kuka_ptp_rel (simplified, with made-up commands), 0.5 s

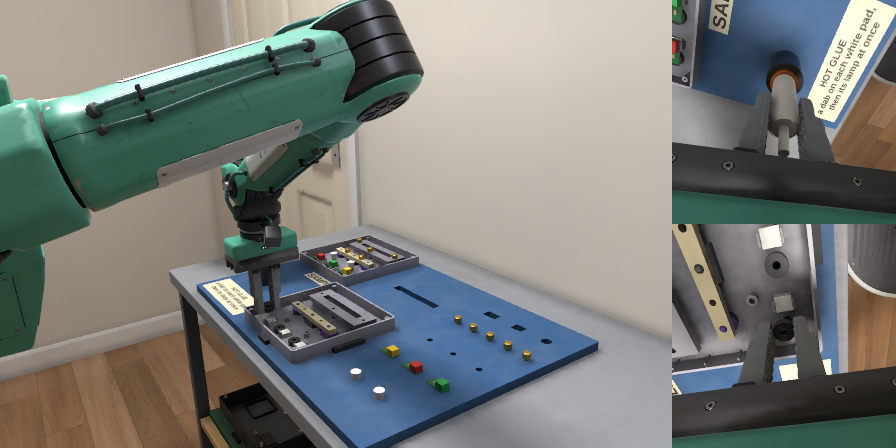R joints 105 8 -118 107 -83 62 3, 458 43 47, 0 0 -100, -100 -3 0, 18. L joints 93 50 -92 116 91 -89 -14, 518 211 136, 1 -1 -100, -98 -17 0, 23. Torso joints 578. Base. Camera 156 -785 438, 45 85 -28, 87 -48 -5

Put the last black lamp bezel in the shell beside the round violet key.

R: PTP_REL {A1 -0.64, A2 -0.46, A3 -0.53, A4 -0.22, A5 -0.74, A6 -0.52, A7 0.48}
R: GRIP(0.0)
L: PTP_REL {A1 -0.11, A2 0.05, A3 -0.06, A4 0.02, A5 -0.12, A6 0.11, A7 -0.03}
L: GRIP(0.1)
SET_torso({t1 1.1})
